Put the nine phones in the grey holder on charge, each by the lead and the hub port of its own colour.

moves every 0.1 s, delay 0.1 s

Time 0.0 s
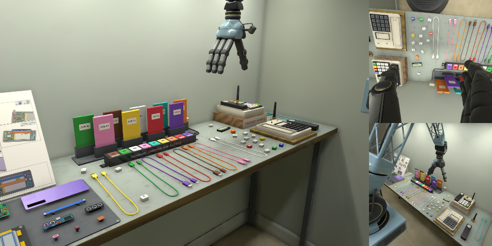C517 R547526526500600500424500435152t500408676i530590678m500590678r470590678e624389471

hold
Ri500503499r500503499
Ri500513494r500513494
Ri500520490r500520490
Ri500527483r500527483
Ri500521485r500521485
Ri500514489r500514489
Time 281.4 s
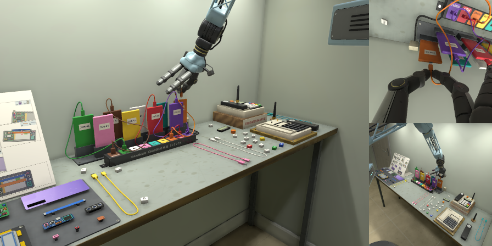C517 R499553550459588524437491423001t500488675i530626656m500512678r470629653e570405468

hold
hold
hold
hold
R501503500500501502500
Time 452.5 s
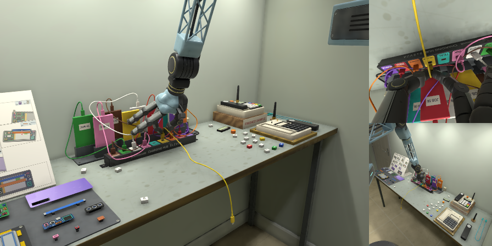C517 R482584499473590534410489457001t500488675i530626656m500512678r470626656e537417439

hold
Rt500507498m500491497
hold
hold
hold
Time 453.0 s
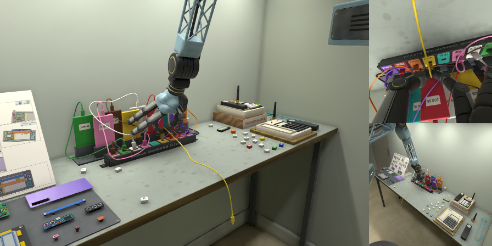C517 R482584499472590534410489457000t500490675i530626656m500513678r470626656e537417440

hold
hold
hold
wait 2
R500499500
R500495500
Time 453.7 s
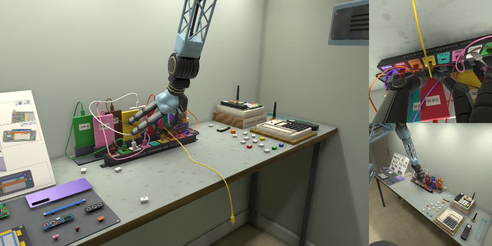C517 R482584499472590534410489457000t500490675i530626656m500513678r470626656e537417440

R500494500t500500499m500494498
R500493499m500492497
R501495498
R502498497m500494498
Rm500496499
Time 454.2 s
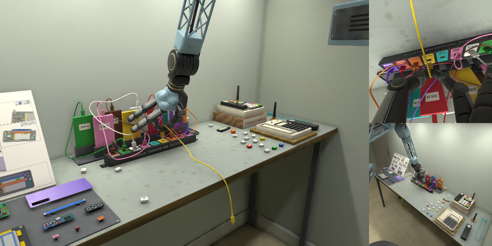C517 R482581499473590534410489457001t500488675i530626656m500512678r470626655e538415438

Rt500502500
hold
hold
hold
Rr500499501
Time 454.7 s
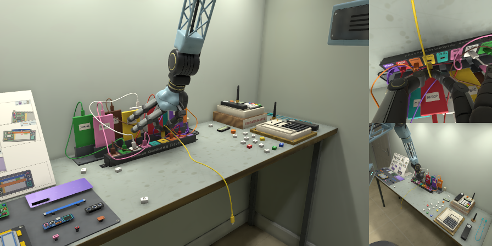C517 R482581499473590534410489457001t500488676i530626656m500512678r470626656e538415438

Rr500492507
hold
Rr500492507
Rr500492506
Rr500492506
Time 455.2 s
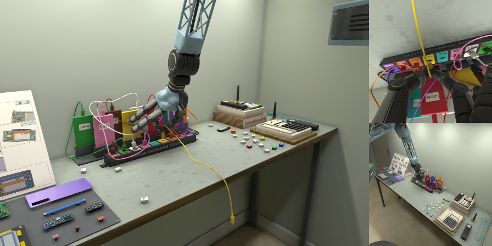C517 R482581499473590534410489457001t500488676i530626656m500512678r470618663e538415438

Rr500492506
Rr500491506
Rr500491506
Rr500491505
Rr500491505
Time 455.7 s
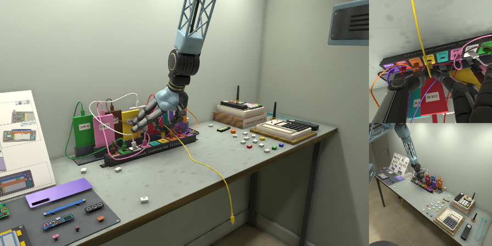C517 R482581499473590534410489457001t500488676i530626656m500512678r470605672e538415438

Rr500491505
Rr500491505
Rr500491504
R501500500499501500500r500491504
R500501501497503499500r500490504
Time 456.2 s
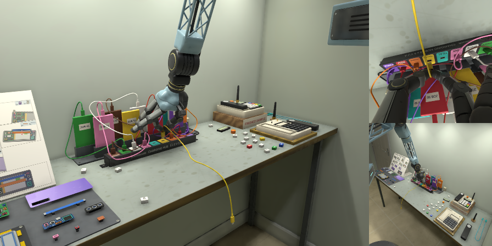C517 R482581499473590534410489458001t500488676i530626656m500512678r470591680e538415438

R499502502494505498500r500490504
R498503502492506498500r500490503
R498503503493506498500r500490503
Rr500491503
R499500500498501499500r500491502
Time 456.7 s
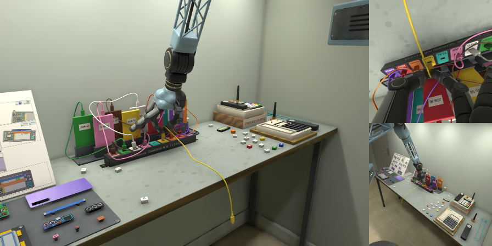C517 R481583499478594527406488467001t500488676i530626656m500512678r470576685e535417436

Rr500494501
R501499501500500500500
Rr500496500
hold
Rr500496500
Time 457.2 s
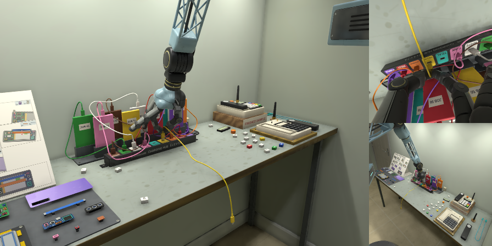C517 R481583500479594526406488467001t500488676i530626656m500512678r470566686e534418435

Rr500495500
Rr500495500
R500498499r500495500
R501496499500500501500r500495500
R501497499r500495500
R502500499501500501500r500496500
Rr500496500
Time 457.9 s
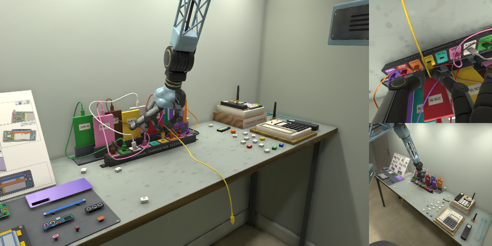C517 R482582499478594526406487467001t500488676i530626656m500512678r470556686e535416436

Rr500496500
hold
Rr500497499
hold
Rr500498499
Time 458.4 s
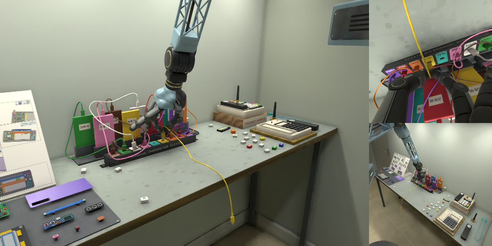C517 R482582499478594527406487467001t500488676i530626656m500512678r470552686e535416436

Rr500497499
R500500500r500496499
R500501500r500496499
R500502501r500496499
R500503502r500496499
R500503501r500496499
R500503500r500496499
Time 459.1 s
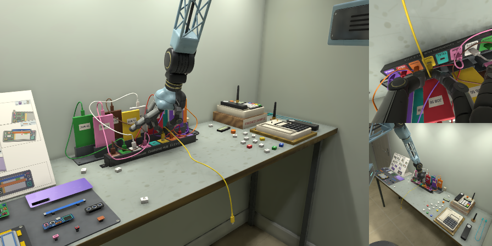C517 R482583500478594527406487467001t500488676i530626656m500512678r470544684e535417436

R500503500t500502499m500495498r500496499
R500504500t500503499m500492497
Rt500505498m500491497r500497499
Rt500506497m500491496r500497499
Rt500507497
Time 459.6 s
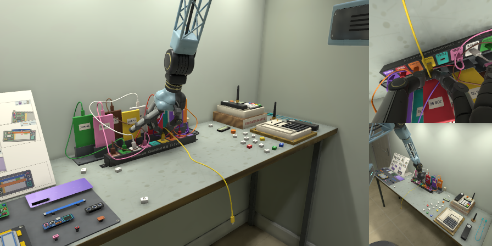C517 R481584499478594527406487467001t500488675i530626656m500512678r470539682e535418437

Rt500508497r500497499
R501502500
Rt500508497r500498499
hold
R501503500500500501500
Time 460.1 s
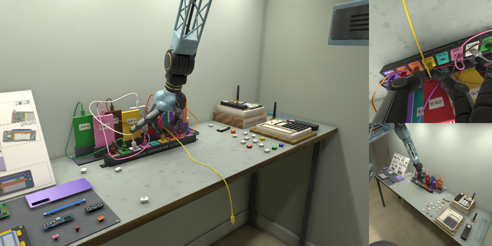C517 R482584499477594527406487467000t500489675i530626656m500513678r470535681e535418437

R501504500500500502500
R502505500
R501506500
hold
R500506500
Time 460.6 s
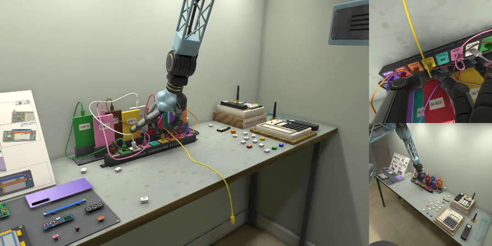C517 R482584499476593527407485467000t500490675i530626656m500513678r470535681e537418440

Rt500499500m500494499r500498499
hold
Rr500498499
Rm500494499r500498499
Rt500502501m500493499r500498499
